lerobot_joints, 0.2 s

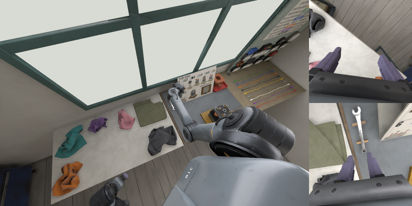R joints 6 2 31 83 59 -88 119, 342 -498 159, 0 0 -100, -49 -87 0, 34. L joints -29 7 -11 135 1 -105 12, 251 200 288, 0 0 -100, 0 100 0, 94. Torso joints 778. Base. Head -50 64. Camera 200 -47 1010, 28 -34 -90, -77 -64 0
{"right_j1.pos": 5.9, "right_j2.pos": 1.9, "right_j3.pos": 31.3, "right_j4.pos": 82.9, "right_j5.pos": 59.0, "right_j6.pos": -88.0, "right_j7.pos": 119.3, "right_grip.pos": 37, "left_j1.pos": -29.0, "left_j2.pos": 6.9, "left_j3.pos": -11.4, "left_j4.pos": 135.2, "left_j5.pos": 1.5, "left_j6.pos": -105.4, "left_j7.pos": 11.8, "left_grip.pos": 100, "t1.pos": 778.0, "forward.pos": 0.0, "left.pos": 0.0, "turn_left.pos": 0.0, "pan.pos": -50.0, "tilt.pos": 64.1}

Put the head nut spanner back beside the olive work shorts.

{"done": true}
